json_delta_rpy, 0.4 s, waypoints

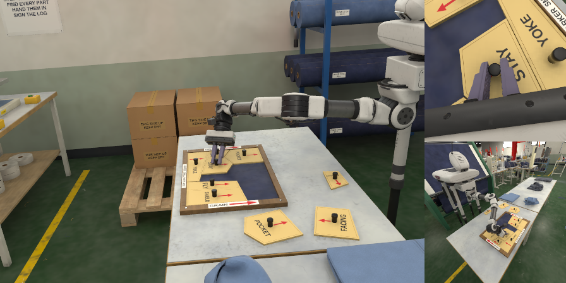R 867 -113 32, 24 62 -75, 93 -36 0, 16. Base. Camera 899 1260 647, -1 -93 -36, -100 4 -7

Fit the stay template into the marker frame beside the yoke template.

{"arm": {"position": {"x": 1.2, "y": -3.4, "z": -2.1}, "grip": 0.37}, "base": {"forward": -0.1, "left": -0.1, "turn_left": 0.0}}
